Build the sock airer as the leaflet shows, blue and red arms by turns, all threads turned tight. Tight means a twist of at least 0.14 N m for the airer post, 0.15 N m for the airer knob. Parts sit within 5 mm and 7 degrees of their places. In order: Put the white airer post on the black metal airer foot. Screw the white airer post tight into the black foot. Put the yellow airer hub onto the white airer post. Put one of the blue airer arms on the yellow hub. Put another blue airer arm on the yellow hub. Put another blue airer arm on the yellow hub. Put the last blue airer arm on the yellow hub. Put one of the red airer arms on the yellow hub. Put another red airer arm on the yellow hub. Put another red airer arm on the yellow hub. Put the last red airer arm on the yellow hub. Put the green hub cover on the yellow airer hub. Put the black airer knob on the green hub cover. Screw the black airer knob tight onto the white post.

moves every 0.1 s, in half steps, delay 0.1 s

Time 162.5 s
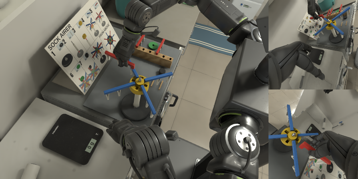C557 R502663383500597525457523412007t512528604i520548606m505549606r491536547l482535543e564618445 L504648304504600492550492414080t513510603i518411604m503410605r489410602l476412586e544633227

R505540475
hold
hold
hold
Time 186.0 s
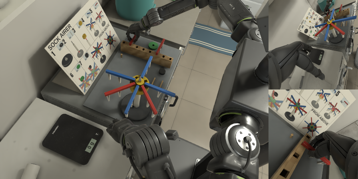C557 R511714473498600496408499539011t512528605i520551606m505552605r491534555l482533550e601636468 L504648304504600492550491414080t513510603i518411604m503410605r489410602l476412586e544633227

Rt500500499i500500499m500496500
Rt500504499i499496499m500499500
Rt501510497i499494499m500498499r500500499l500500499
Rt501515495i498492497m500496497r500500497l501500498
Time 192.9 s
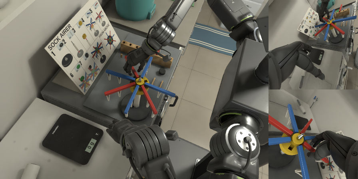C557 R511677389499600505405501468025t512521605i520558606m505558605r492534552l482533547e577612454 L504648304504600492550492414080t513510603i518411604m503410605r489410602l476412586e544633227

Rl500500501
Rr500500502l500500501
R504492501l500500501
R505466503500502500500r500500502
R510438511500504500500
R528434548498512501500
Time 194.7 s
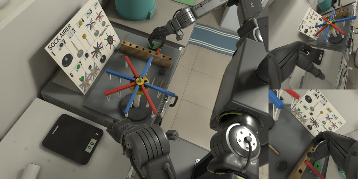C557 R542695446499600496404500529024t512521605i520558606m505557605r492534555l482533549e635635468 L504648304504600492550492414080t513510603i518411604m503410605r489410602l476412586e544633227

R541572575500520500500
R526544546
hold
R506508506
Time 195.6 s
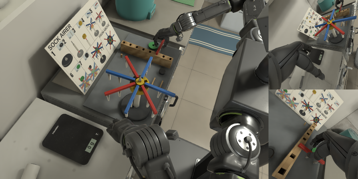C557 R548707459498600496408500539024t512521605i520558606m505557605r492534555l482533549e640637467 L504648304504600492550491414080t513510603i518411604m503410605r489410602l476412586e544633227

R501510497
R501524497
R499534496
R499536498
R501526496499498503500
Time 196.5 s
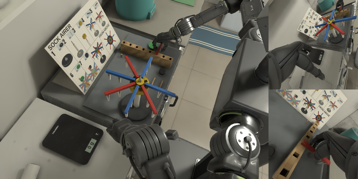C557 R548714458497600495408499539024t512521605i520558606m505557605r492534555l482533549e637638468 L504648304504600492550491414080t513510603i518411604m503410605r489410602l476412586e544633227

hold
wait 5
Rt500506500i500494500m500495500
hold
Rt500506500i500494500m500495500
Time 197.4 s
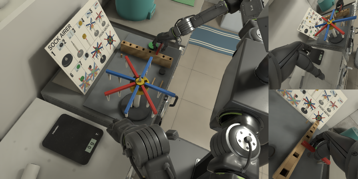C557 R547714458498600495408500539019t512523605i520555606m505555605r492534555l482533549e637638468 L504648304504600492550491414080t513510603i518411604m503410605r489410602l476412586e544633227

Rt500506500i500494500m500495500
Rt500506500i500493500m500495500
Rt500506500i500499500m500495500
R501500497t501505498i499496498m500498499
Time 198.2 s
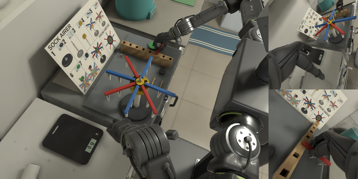C557 R547714458498600495408500539007t512530605i520550606m505550605r492534554l482533548e636638468 L504648304504600492550491414080t513510603i518411604m503410605r489410602l476412586e544633227

R502470499r500500498l500500498
R501442497r500500498
R499414492502504499500
R491388480501508497500t501514495r500500498l500500498
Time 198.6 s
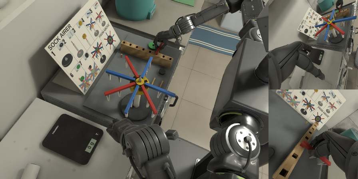C557 R547708458498600495408500539007t512530605i520550606m505550605r492534551l482533546e639637467 L504648305504600492550491414080t513510603i518411604m503410605r489410602l476412586e544633227

R480370464500516494500
R465364444501524489500r499500498
R454368423500530487500
R445380404499534485500r500501498l500501499e364422515
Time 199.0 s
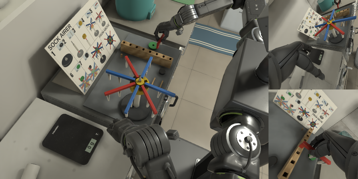C557 R544688452501600496412503548007t512530605i520550606m505550605r492534549l482533544e633633469 L504648304504600492550491414080t513510603i518411604m503410605r489410602l476412586e544633227

R444396386499538485500e337392499
R447410370499540484500e324350469
R454422359499544484500e324322433
R463432354499544484500e337312394
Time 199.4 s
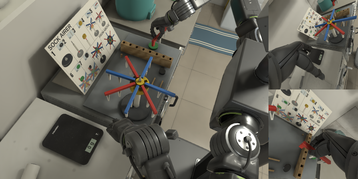C557 R535672434508600494424510564007t512530604i520550606m505550605r492535547l482534543e607612465 L504648305504600492550491414080t513510603i518411604m503410605r489410602l476412586e544633227

R470440350499544484500r499501499l500501499e357318360
R477450346497542484500e381334331
R482460342495540485500e404354310
R487478346496538487500e422386307
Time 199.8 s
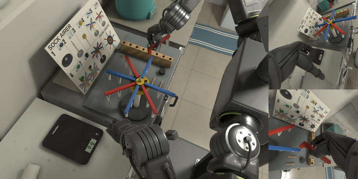C557 R531662409515598491443517580007t511530604i520550606m505550605r491536547l482535542e586584441 L504648304504600492550491414080t513510603i518411604m503410605r489410602l476412586e544633227

R490502354495532491500e426432331
R493526382496524493500e432476375
R494546424495516497500
R498548463
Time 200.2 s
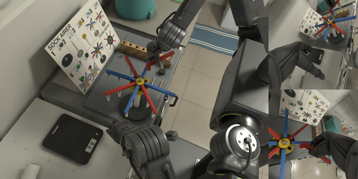C557 R529663386519597486458521588007t511530604i520550606m505550605r491536547l482535542e576576417 L504648304504600492550492414080t513510603i518411604m503410605r489410602l476412586e544633227

R500534487
hold
hold
R504500499500500500500
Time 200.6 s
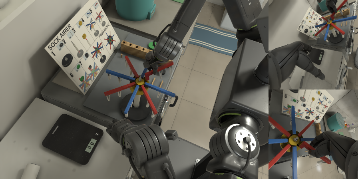C557 R529668383519597484461522589007t511530604i520550606m505550605r491536547l482535542e573578415 L504648304504600492550491414080t513510603i518411604m503410605r489410602l476412586e544633227

Rt503513495
R503500501500502500500
R500504500503506501500
R499508498505510503500
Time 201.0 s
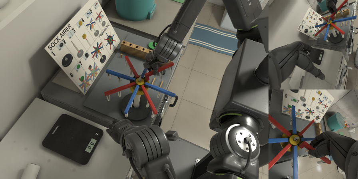C557 R529668383519597484461522589007t512530604i520550606m505550605r491536547l482535542e573578415 L504648304504600492550492414080t513510603i518411604m503410605r489410602l476412586e544633227

R499512498505510503500
R501512497
R502510499
R503508501
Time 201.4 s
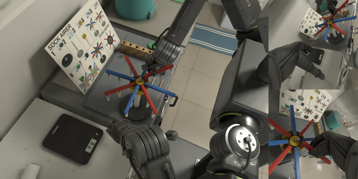C557 R528670382517598486465519592007t512530604i520550606m505550605r491536547l482535542e571578413 L504648304504600492550492414080t513510603i518411604m503410605r489410602l476412586e544633227

R503506503
R501504504
R499502504
R499500504
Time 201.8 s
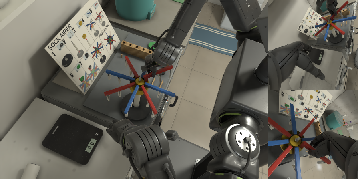C557 R528671383517598486465519592007t512530604i520550606m505550605r491536547l482535542e570579413 L504648304504600492550492414080t513510603i518411604m503410605r489410602l476412586e544633227

R503502503504500505500
R508506499510500511500
R511510494516502518500e494492464
R513514489522502522500e485500461
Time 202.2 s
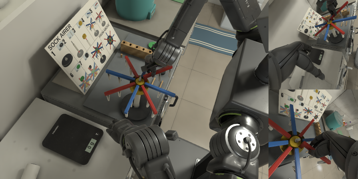C557 R528672383513598489465516592007t512530604i520549606m505550605r491536547l482535542e570578410 L504648304504600492550491414080t513510603i518411604m503410605r489410602l476412586e544633227

R513516489523502524500e477510468
R511520490520502523500e473518475
R508518493513504515500e473522488
R505516496e477522499
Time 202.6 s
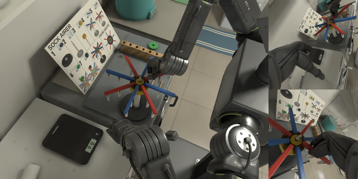C557 R529675382500600500465500594007t512530604i520550606m505550605r491536547l482535542e567580405 L504648304504600492550492414080t513510603i518411604m503410605r489410602l476412586e544633227

R504510499e482516504
Re490510503
hold
hold
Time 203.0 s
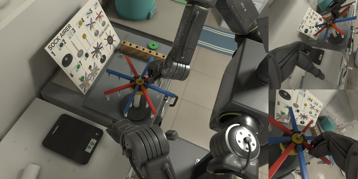C557 R529677382499600502466498594007t512530604i520550606m505550605r491536547l482535542e565582406 L504648304504600492550492414080t513510603i518411604m503410605r489410602l476412586e544633227

hold
hold
hold
hold
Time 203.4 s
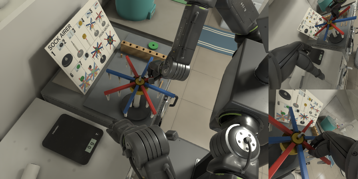C557 R529677381499600502466498594007t512530604i520550606m505550605r491536547l482535542e565582406 L504648304504600492550492414080t513510603i518411604m503410605r489410602l476412586e544633227

R503500503
hold
hold
R504498501
hold
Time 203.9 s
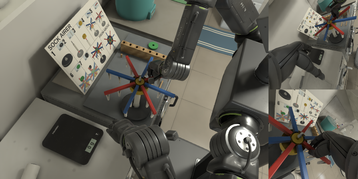C557 R530677382499600502466498594007t512530604i520550606m505550605r491536547l482535542e565582406 L504648304504600492550492414080t513510603i518411604m503410605r489410602l476412586e544633227

hold
Rt502510497i499493497m500495498
Rt501503499i500498499m500498499e496506506
Rt500499500i500501500m500501500
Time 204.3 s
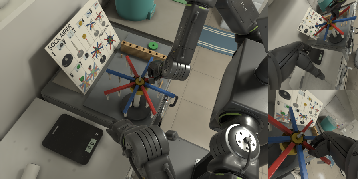C557 R530677382499600502466498594008t512529604i520550605m505550605r491536547l482535542e565582406 L504648304504600492550492414080t513510603i518411604m503410605r489410602l476412586e544633227

Rt500499500i500502500m500502500e494510513
Rt500499500i500502500m500502500
Rt500498500i500502500m500502500
Rt500495500i500506500m500505500r500499501l500499501
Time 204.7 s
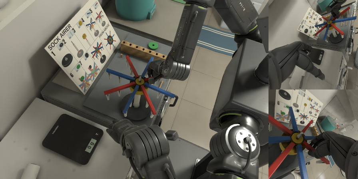C557 R530677382499600502466498594013t512527605i520552606m505553605r491536547l482535542e564583408 L504648304504600492550492414080t513510603i518411604m503410605r489410602l476412586e544633227

Rt500489500i500511500m500511500r500498503l501498502
Rt501485500i500514500m500515500r500499505l500499503
Rt501483500i500516500m500517500l500500504
Rt500482500i500517500m500517500r500500502l500499504
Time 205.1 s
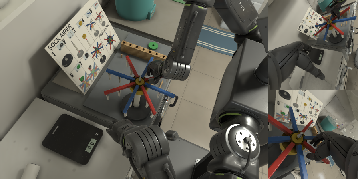C557 R530677382499600502466498594043t513512605i520568606m505569605r491534551l481534546e564583408 L504648304504600492550492414080t513510603i518411604m503410605r489410602l476412586e544633227

Rt500485500i500514500m500514500r500501503l500500503
Ri500509499m500507500
Rt501495499i500505499m500503500r500500502l501500501
Rt501496499i500504499
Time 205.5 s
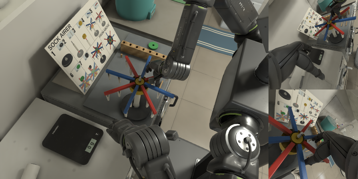C557 R530677382499600502466498594069t512499605i520580606m505581605r491535554l482534549e564583408 L504648304504600492550492414080t513510603i518411604m503410605r489410602l476412586e544633227

Rr500500501e496504506
R503494501t501496499r500500501l500500501
R503468501i501503499e518480498
R502442506501498502500t502496500i501504499r500499501l500499501e549452488
R503418535501490502500e581434509
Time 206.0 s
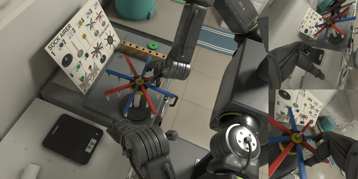C557 R530675382499600502466498594072t512497604i519581605m505582605r491534555l482533550e567580408 L504648304504600492550492414080t513510603i518411604m503410605r489410602l476412586e544633227

R504414570500478500500i501501500e598442554
R503440613500466500500t500502500i500498501e596470601
R500482641499456498500e585504632
R499524652499450498500t499502500e575540650
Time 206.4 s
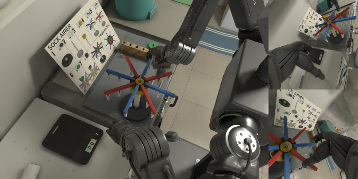C557 R529663393498600502454498589074t513496604i520583605m505582605r491534556l482532550e582574421 L504648304504600493550492414080t513510603i518411604m503410605r489410602l476412586e544633227

R503554651500444500500i500499500e573574664
R513572641500438500500e585616681
R522584636500434500500e607656684
R529590634502432499500e635686668
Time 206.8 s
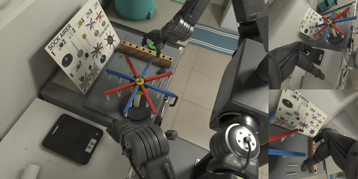C557 R528670417499600500428500570072t513497604i520582605m505582605r491534556l482532550e595589450 L503648304504600493550492414080t513510603i518411604m503410605r489410602l476412586e544633227

R534596634503432501500e655700632
R535598634503432501500e662692588
R539600630503432501500e650668547
R541600630503434501500e626636518
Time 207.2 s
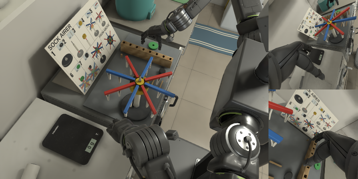C557 R532685438500600499407500537072t513497604i520582605m505582605r491534556l482532550e619620468 L504648305504600492550492414080t513510603i518411604m503410605r489410602l476412586e544633227

R542602627503436501500e598604504
R542602627503440501500e566576497
R543602625503444501500e534554495 Le496500501
R539600620503450501500
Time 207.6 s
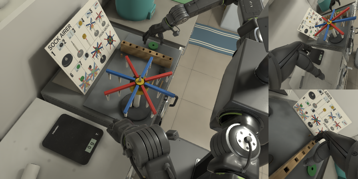C557 R538702459501600499400501502072t513497604i520582605m505582605r491534556l482532550e631634469 L504648304504600492550492414080t513510603i518411604m503410605r489410602l476412586e544633227

R532594611503458503500
R524580591503468503500
R517562570503478503500
R509538541501486502500
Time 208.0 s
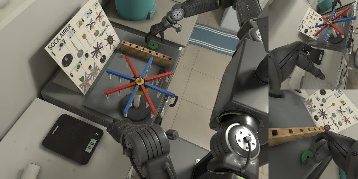C557 R543717476500600500402500479072t513497604i520582605m505582605r491534556l482532550e628639469 L504648305504600492550492414080t513510603i518411604m503410605r489410602l476412586e544633227

hold
R502506506
hold
R502500499502500499500
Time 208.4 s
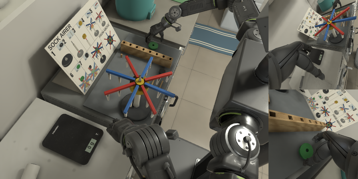C557 R543721480500600499403500474072t513497604i520582605m505582605r491534556l482532550e626640469 L504648305504600492550492414080t513510603i518411604m503410605r489410602l476412586e544633227

R501498497
hold
hold
hold
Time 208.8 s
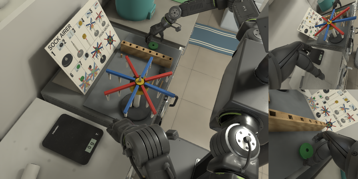C557 R543721480500600500403500474072t513497604i520582605m505582605r491534556l482532550e626640469 L504648305504600492550491414080t513510603i518411604m503410605r489410602l476412586e544633227

R502514499
R499528498
R499540498
R499540498
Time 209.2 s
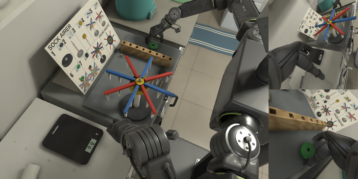C557 R543725480500600500403500474072t513497604i520582605m505582605r491534556l482532550e625641470 L504648304504600492550492414080t513510603i518411604m503410605r489410602l476412586e544633227

R499528498
R501514497
hold
hold
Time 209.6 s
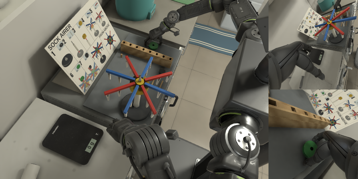C557 R543728480500600500403500474072t513497604i520582605m505582605r491534556l482532550e623643469 L504648305504600492550491414080t513510603i518411604m503410605r489410602l476412586e544633227

hold
hold
hold
R499498498
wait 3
Rt500504500i500498500m500497500
Rt500506500i500495500m500495500
Rt500506500m500495500
Rt500506500i500496500m500495500
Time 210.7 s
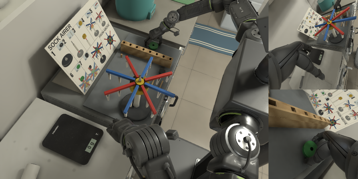C557 R543728480500600500403500474063t513502604i520577605m505577605r491534556l482532550e623643469 L504648304504600492550491414080t513510603i518411604m503410605r489410602l476412586e544633227

Rt500506500i500495500m500495500
Rt500505500i500495500m500495500
Rt500505500i500495500m500495500
Rt499500500i500495500m500499500
Rt500504500i500499500m500499500
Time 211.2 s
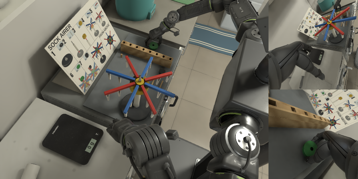C557 R543728480500600500403500474053t513507604i520572605m505572605r491534556l482532550e623643469 L504648304504600492550491414080t513510603i518411604m503410605r489410602l476412586e544633227

Rt501510500i499498500m500497499r500500498l501501498
R501496497t501515499i499496500m500495499
R501480497t501513499i499495500m500494499r500500497l501500498
R501458496i500493500m500493499l500500498
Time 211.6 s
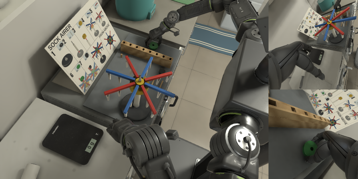C557 R543728480500600500403500474051t513508604i520572605m505572605r491534554l482533549e623643469 L504648305504600492550491414080t513510603i518411604m503410605r489410602l476412586e544633227

R498430486r500500498
R494408470r500500498l500500498
R487390447
R480378427t500513499r500500498l501501498e531466498
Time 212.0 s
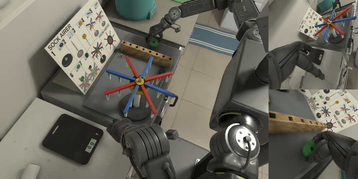C557 R542717477500600500403500474051t513508604i520572605m505572605r492534551l482533546e629638469 L504648305504600492550491414080t513510603i518411604m503410605r489410602l476412586e544633227

R474376408e520470496
R470380396i499494500r500501498l500501498e507470496
R468390384e494472500
R466396378
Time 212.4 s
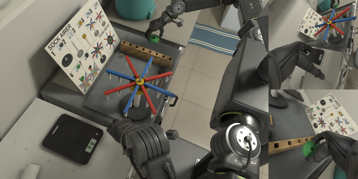C557 R538697462500600501403500475051t512508604i520572605m505572605r492534549l482534544e631634469 L504648304504600492550491414080t513510603i518411604m503410605r489410602l476412586e544633227

R465404373t501513499r500501498l500501499
R463410369
R462416365
R463420363
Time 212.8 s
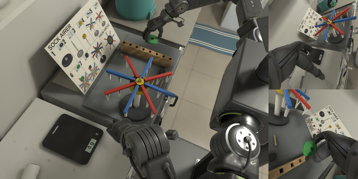C557 R532682442500600501403500475051t513508604i520572605m505572605r492535547l482535543e624628469 L504648304504600492550491414080t513510603i518411604m503410605r489410602l476412586e544633227

R462424359e408442495
R463430356e396434486
R463436354e386428474
R464440352e381430463
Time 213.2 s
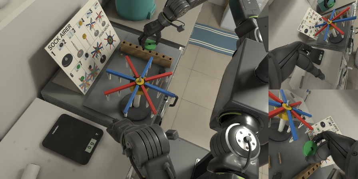C557 R526670419500600501403500475051t513508604i520572605m505572605r492535547l482535543e608618467 L504648304504600492550491414080t513510603i518411604m503410605r489410602l476412586e544633227

R463446350e376432450
R465454349499500503500e376432437
R466468351
R467482361
